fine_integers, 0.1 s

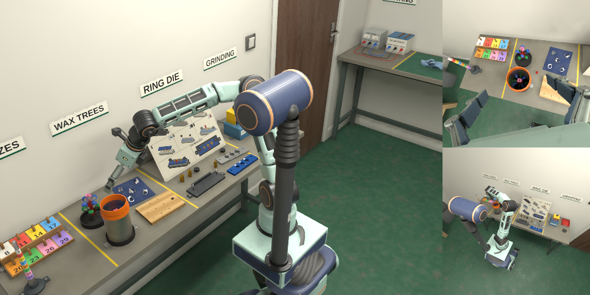R 473 345 296, 45 24 -86, 46 -89 0, 138. Base. Camera -562 857 1135, 59 -59 -55, -72 -69 -3
47278,34543,29576,-28275,-6874,-7789,13800,0,0,0

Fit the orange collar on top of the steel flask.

done
